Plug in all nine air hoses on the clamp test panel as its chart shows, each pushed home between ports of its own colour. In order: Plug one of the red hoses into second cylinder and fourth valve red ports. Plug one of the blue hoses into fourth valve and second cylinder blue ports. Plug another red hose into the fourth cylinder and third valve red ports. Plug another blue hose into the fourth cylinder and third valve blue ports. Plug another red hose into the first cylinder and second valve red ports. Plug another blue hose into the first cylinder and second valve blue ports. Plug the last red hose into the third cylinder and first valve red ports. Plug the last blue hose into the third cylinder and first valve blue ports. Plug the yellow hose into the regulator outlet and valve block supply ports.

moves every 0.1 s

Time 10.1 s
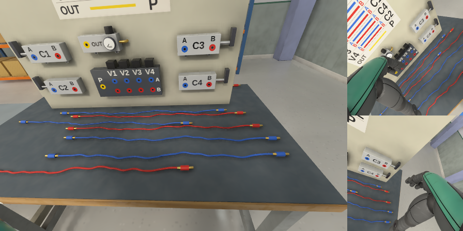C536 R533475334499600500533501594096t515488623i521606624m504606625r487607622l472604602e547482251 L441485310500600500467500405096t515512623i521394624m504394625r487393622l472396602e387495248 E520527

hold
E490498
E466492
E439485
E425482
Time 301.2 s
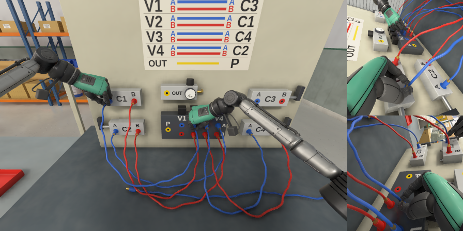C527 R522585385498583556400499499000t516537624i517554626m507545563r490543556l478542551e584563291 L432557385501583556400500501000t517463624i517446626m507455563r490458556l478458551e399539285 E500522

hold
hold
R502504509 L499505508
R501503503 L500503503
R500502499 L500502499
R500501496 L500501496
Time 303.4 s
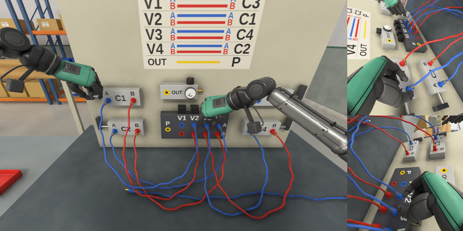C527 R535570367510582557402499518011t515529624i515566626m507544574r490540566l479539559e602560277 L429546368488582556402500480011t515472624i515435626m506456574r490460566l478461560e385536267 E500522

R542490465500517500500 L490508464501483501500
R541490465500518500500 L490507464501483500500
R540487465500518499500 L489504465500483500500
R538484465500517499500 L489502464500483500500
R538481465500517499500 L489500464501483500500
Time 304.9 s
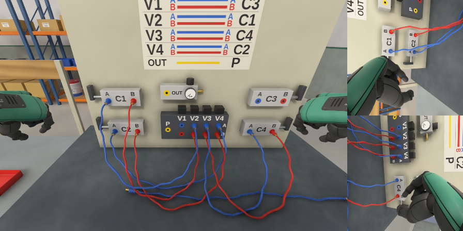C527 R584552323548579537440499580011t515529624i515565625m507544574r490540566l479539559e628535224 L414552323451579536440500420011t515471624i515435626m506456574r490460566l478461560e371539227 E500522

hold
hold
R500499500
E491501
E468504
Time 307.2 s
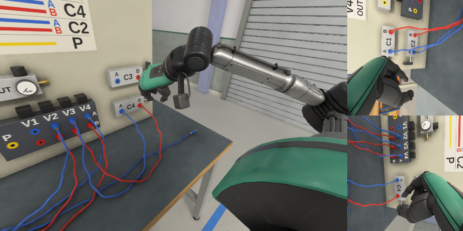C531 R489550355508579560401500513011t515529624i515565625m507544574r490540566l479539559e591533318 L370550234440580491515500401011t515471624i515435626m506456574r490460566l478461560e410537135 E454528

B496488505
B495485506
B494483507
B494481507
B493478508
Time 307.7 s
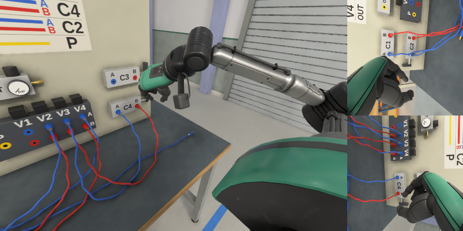C531 R489550355508579560401499513011t515529624i515565625m507544574r490540566l479539559e590533317 L370550234440580491515500401011t515471624i515435626m506456574r490460566l478461560e409537135 E454528

B492475510
B491473511
B490470511
B489468512
L501499500 B489466513
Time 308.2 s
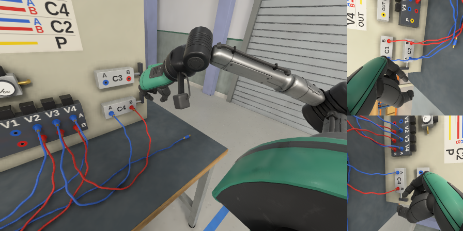C531 R489550355508579560401500513011t515529624i515565625m507544574r490540566l479539559e591533319 L370550234440580491515500401011t515471624i515435626m506456574r490460566l478461560e411537135 E454528

B488464514
B487462514
B487461515
B487459516
B486457517
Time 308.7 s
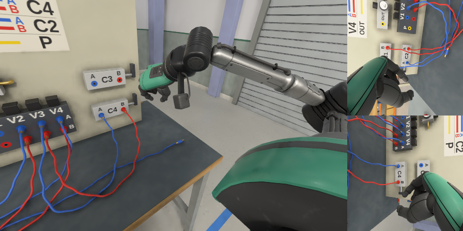C531 R489550355508579560401499513011t515529624i515565625m507544574r490540566l479539559e590533318 L370550234440580491515500401011t515471624i515435626m506456574r490460566l478461560e409537135 E454528

B485455517
B485454518
B485452518
B484451519
B483450519
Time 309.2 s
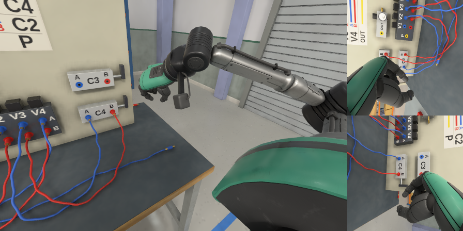C531 R489550355508579560401499513011t515529624i515565625m507544574r490540566l479539559e592533320 L370550234440580491515500401011t515471624i515435626m506456574r490460566l478461560e412537136 E454528

B483449520
B483448520
B483447520
B483447520
B483446521
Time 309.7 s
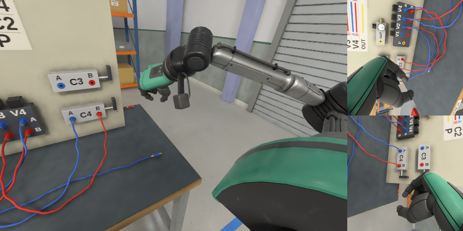C531 R489550355508579560401499513011t515529624i515565625m507544574r490540566l479539559e592533320 L370550234440580491515500401011t515471624i515435626m506456574r490460566l478461560e412537136 E454528

B483446521
B483446521
B482446521
B482445521
B482446520
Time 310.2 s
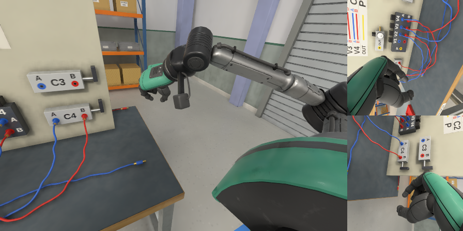C531 R489550355508579560401499513011t515529624i515565625m507544574r490540566l479539559e590533318 L370550234440580491515500401011t515471624i515435626m506456574r490460566l478461560e409537135 E454528

B483446520
B483446521
B483447521
B483448520
B483449519
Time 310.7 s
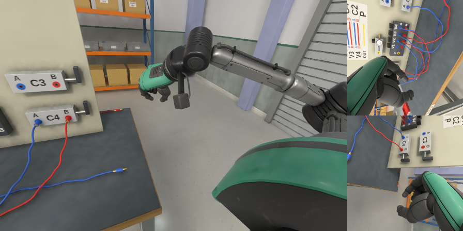C531 R489550355508579560401499513011t515529624i515565625m507544574r490540566l479539559e590533317 L370550234440580491515500401011t515471624i515435626m506456574r490460566l478461560e409537135 E454528

B483450519
B484451519
B485451519
B485453518
B485454517
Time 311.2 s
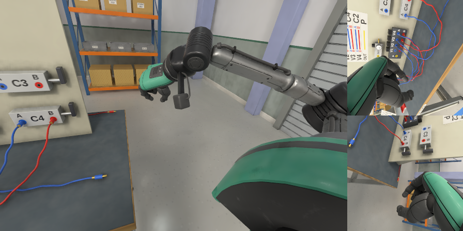C531 R489550355507579560401499513011t515529624i515565625m507544574r490540566l479539559e590533317 L370550234440579491515500401011t515471624i515435626m506456574r490460566l478461560e409537135 E454528

B485456517
B486458517
B487460516
B487461514
B488463514
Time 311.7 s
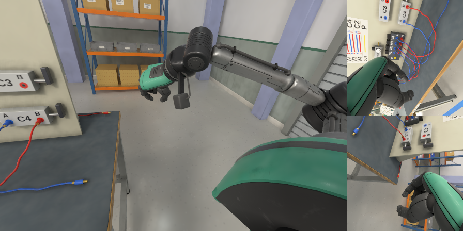C531 R489550355507579560401499513011t515529624i515565625m507544574r490540566l479539559e591533319 L370550234440579491515500401011t515471624i515435626m506456574r490460566l478461560e411537136 E454528

B489465513
B489467513
B489470512
B491472511
B492474510
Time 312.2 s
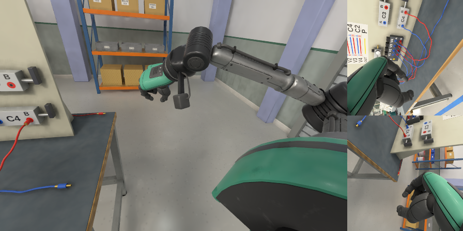C531 R489550355507579560401499513011t515529624i515565625m507544574r490540566l479539559e591533318 L370550234440579491515500401011t515471624i515435626m506456574r490460566l478461560e410537135 E454528

B492477509
B493479508
B494481507
B494484506
B495487505
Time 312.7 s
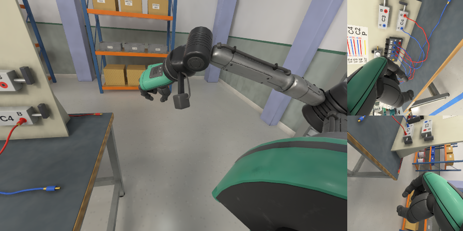C531 R489550355507579560401499513011t515529624i515565625m507544574r490540566l479539559e590533317 L370550234440579491515500401011t515471624i515435626m506456574r490460566l478461560e409537135 E454528

B497489504
B498492503
B498495502
hold
B500498501
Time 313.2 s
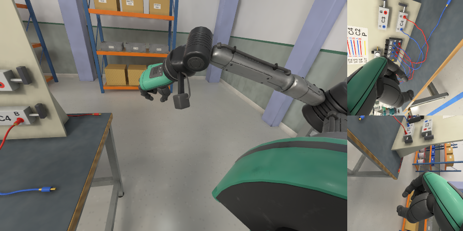C531 R489550355507579560401499513011t515529624i515565625m507544574r490540566l479539559e590533317 L370550234440579490515500401011t515471624i515435626m506456574r490460566l478461560e409537135 E454528

B500497502
B500495504
B500493505
B500490507
B500487509
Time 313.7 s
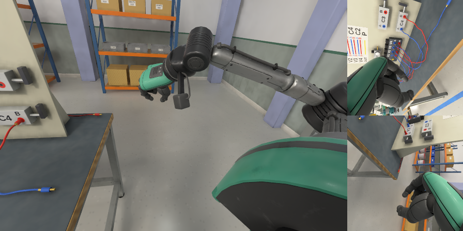C531 R489550355508579560401499513011t515529624i515565625m507544574r490540566l479539559e590533317 L370550234440580491515500401011t515471624i515435626m506456574r490460566l478461560e409537135 E454528

B500484512
B500482514
B500480515
B501477516
B501474518
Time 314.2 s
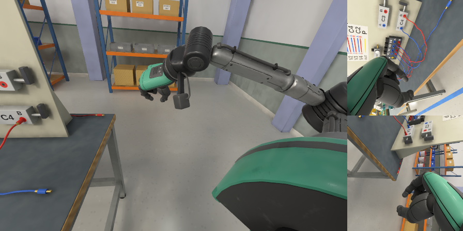C531 R489550355508579560401499513011t515529624i515565625m507544574r490540566l479539559e590533319 L370550234440580491515500401011t515471624i515435626m506456574r490460566l478461560e411537136 E454528

B500472521
B500470523
B501468524
B501465525
B501463527
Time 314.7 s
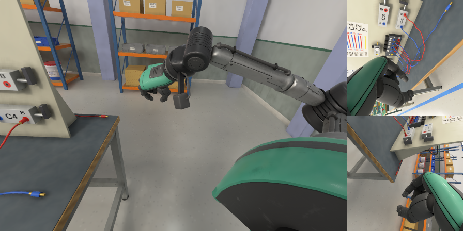C531 R489550355508579560401499513011t515529624i515565625m507544574r490540566l479539559e590533318 L370550234440580491515500401011t515471624i515435626m506456574r490460566l478461560e409537135 E454528

B501461529
B501459530
B501456531
B501455533
B501453535
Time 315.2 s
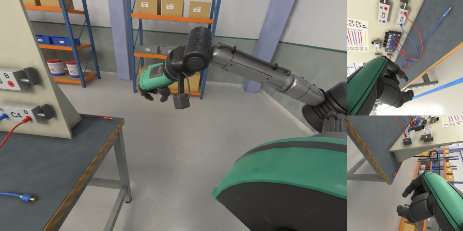C531 R489550355508579560401499513011t515529624i515565625m507544574r490540566l479539559e590533321 L370550234440580491515500401011t515471624i515435626m506456574r490460566l478461560e412537136 E454528

B502451536
B502449537
B502448538
B502447539
B502445540
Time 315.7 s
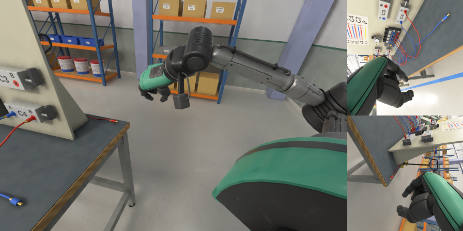C531 R489550355508579560401499513011t515529624i515565625m507544574r490540566l479539559e590533318 L370550234440580491515500401011t515471624i515435626m506456574r490460566l478461560e409537135 E454528

B502443541
B502442542
B502441543
B502440544
B503439545
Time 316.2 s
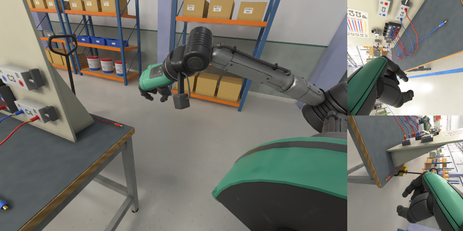C531 R489550355507579560401499513011t515529624i515565625m507544574r490540566l479539559e590533318 L370550234440580491515500401011t515471624i515435626m506456574r490460566l478461560e409537135 E454528

B503438545
B503437546
B503437547
B503437547
B502436547
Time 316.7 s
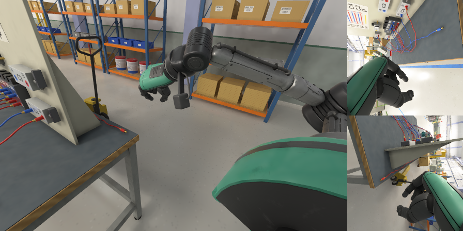C531 R489550355507579560401499513011t515529624i515565625m507544574r490540566l479539559e590533317 L370550234440579491515500401011t515471624i515435626m506456574r490460566l478461560e409537135 E454528

B502435547
B503435547
B503435548
B503434548
B503434548
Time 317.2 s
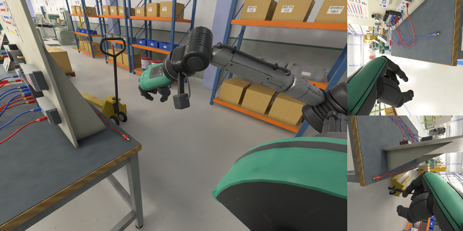C531 R489550355507579560401499513011t515529624i515565625m507544574r490540566l479539559e590533321 L370550234440579491515500401011t515471624i515435626m506456574r490460566l478461560e413537136 E454528

B503435548
B503436547
B503436547
B503436547
B502436547
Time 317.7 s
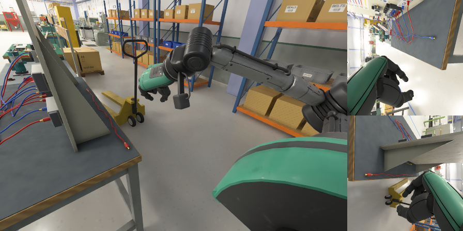C531 R489550355507579560401499513011t515529624i515565625m507544574r490540566l479539559e590533322 L370550234440580491515500401011t515471624i515435626m506456574r490460566l478461560e413537136 E454528

B502437546
B502438545
B503439544
B503440544
B502441544
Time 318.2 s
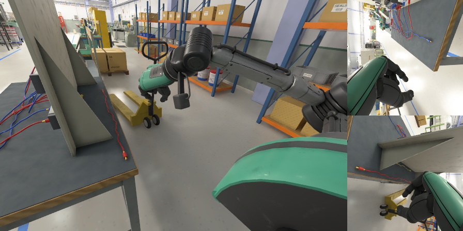C531 R489550355507579560401499513011t515529624i515565625m507544574r490540566l479539559e590533318 L370550234440579491515500401011t515471624i515435626m506456574r490460566l478461560e409537135 E454528

B502442543
B502443541
B502444540
B502446539
B502448538
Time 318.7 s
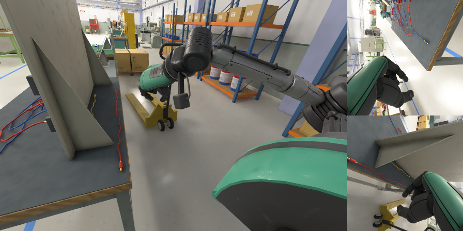C531 R489550355507579560401499513011t515529624i515565625m507544574r490540566l479539559e590533317 L370550234440579491515500401011t515471624i515435626m506456574r490460566l478461560e409537135 E454528

B502450537
B502451536
B501452535
B501454534
B501457532
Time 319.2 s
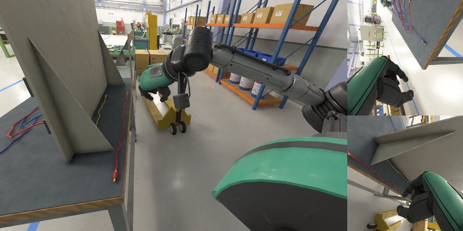C531 R489550355507579560401499513011t515529624i515565625m507544574r490540566l479539559e590533317 L370550234440579491515500401011t515471624i515435626m506456574r490460566l478461560e409537135 E454528

B501459530
B501460529
B502462528
B501465526
B501467524
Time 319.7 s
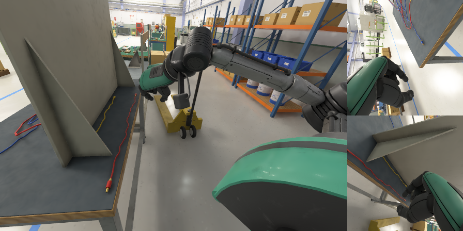C531 R489550355507579560401499513011t515529624i515565625m507544574r490540566l479539559e590533317 L370550234440579491515500401011t515471624i515435626m506456574r490460566l478461560e409537135 E454528

B500469522
B500472520
B500475519
B501477517
B501479515
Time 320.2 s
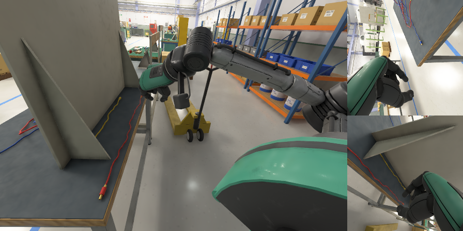C531 R489550355507579560401499513011t515529624i515565625m507544574r490540566l479539559e590533317 L370550234440579491515500401011t515471624i515435626m506456574r490460566l478461560e409537135 E454528

B500481514
B500484512
B500486510
B500489508
B500492506
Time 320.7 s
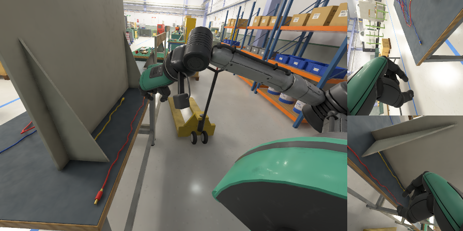C531 R489550355507579560401499513011t515529624i515565625m507544574r490540566l479539559e590533317 L370550234440579491515500401011t515471624i515435626m506456574r490460566l478461560e409537135 E454528

B500495504
B500497502
hold
hold
hold
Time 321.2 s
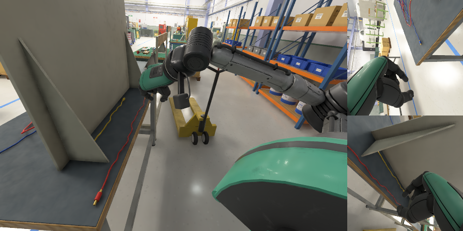C531 R489550355507579560401499513011t515529624i515565625m507544574r490540566l479539559e590533317 L370550234440580491515500401011t515471624i515435626m506456574r490460566l478461560e409537135 E454528

B500498501
B500494505
B499487510
B498480515
B498473520
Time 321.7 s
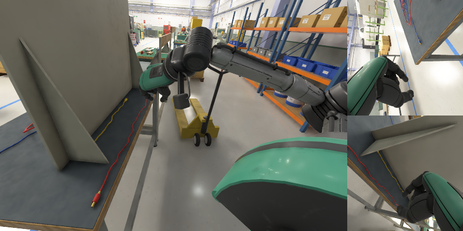C531 R489550355508579561401500513011t515529624i515565625m507544574r490540566l479539559e590533316 L370550234440580491515500401011t515471624i515435626m506456574r490460566l478461560e408537135 E454528

B498466525
B497460529
B497456533
B497452536
B497448539
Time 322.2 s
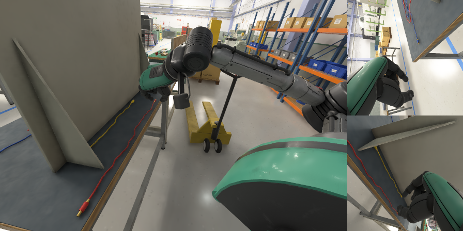C531 R489550355508579560401500513011t515529624i515565625m507544574r490540566l479539559e589533315 L370550234440580491515500401011t515471624i515435626m506456574r490460566l478461560e406537135 E454528

B497446541
B497444542
B497443542
B497443542
B497445541
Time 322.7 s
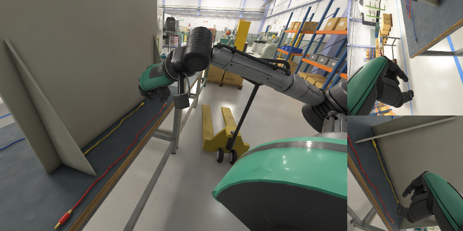C531 R489550355507579560401499513011t515529624i515565625m507544574r490540566l479539559e589533314 L370550234440579491515500401011t515471624i515435626m506456574r490460566l478461560e405537135 E454528

B497447539
B497450537
B497454534
B498460531
B498465527
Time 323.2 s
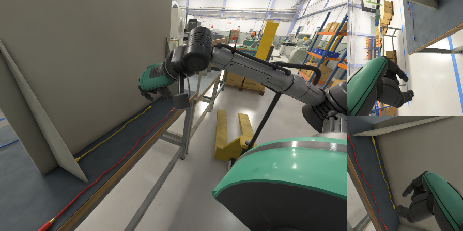C531 R489550355507579560401499513011t515529624i515565625m507544574r490540566l479539559e589533315 L370550234440579491515500401011t515471624i515435626m506456574r490460566l478461560e406537134 E454528

B498471522
B498477517
B499484512
B499491506
B500496502
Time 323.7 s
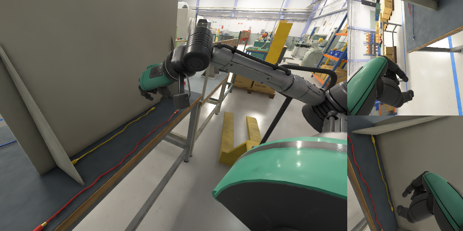C531 R489551355507579560401499513011t515529624i515565625m507544574r490540566l479539559e589533317 L370550234440579490515500401011t515471624i515435626m506456574r490460566l478461560e408537134 E454528

B500493503
B501485506
B501477509
B502470511
B503463514
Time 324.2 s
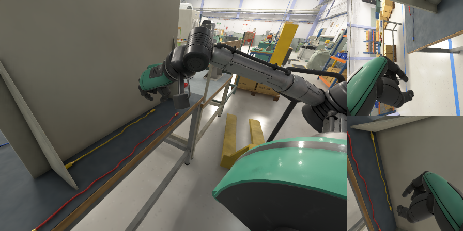C531 R489550355508579561401500513011t515529624i515565625m507544574r490540566l479539559e590533318 L370550234440580491515500401011t515471624i515435626m506456574r490460566l478461560e409537135 E454528

B503456517
B503451520
B504447522
B505443523
B505440523
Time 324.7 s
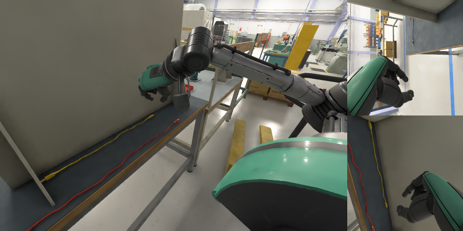C531 R489550355508579561401499513011t515529624i515565625m507544574r490540566l479539559e589533315 L370550234440580491515500401011t515471624i515435626m506456574r490460566l478461560e406537134 E454528

B504439523
B504439524
B505440524
B505443523
B504446521
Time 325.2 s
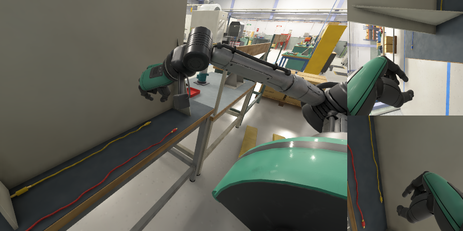C531 R489550355507579560401499513011t515529624i515565625m507544574r490540566l479539559e589533317 L370550234440579491515500401011t515471624i515435626m506456574r490460566l478461560e409537135 E454528

B503450519
B503455518
B503462515
B502469512
B501476509
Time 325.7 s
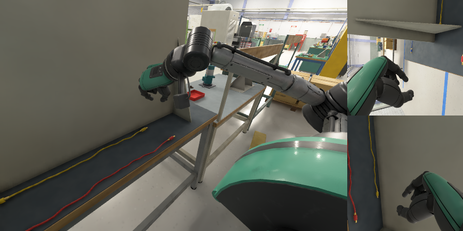C531 R489551355507580560401499513011t515529624i515565625m507544574r490540566l479539559e589533315 L370550233440579490515500401011t515471624i515435626m506456574r490460566l478461560e407537134 E454528

B501484507
B501492504
hold
hold
hold
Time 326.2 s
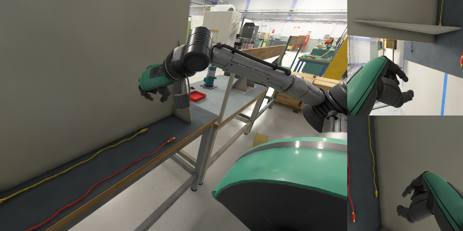C531 R489550355508579560401499513011t515529624i515565625m507544574r490540566l479539559e590533317 L370550234440580491515500401011t515471624i515435626m506456574r490460566l478461560e409537135 E454528

hold
hold
E504500
E523500
E554500
